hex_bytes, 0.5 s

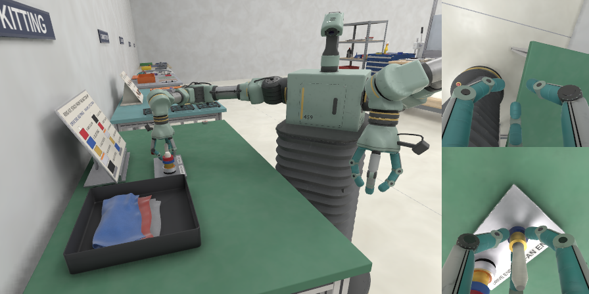R -255 441 1043, 0 100 0, 90 0 44, 29, tips 0 -19 146, 20 13 147, -20 14 146. L 350 341 571, -9 99 -14, -55 -17 -82, 38, tips 0 27 146, 23 -13 146, -23 -13 146. Base. Camera 481, -2 37 93, 100 5 0

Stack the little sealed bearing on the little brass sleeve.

800800800800800800946800762807871830800798829801800800800800800800BC7800800800800800800800800800800800800
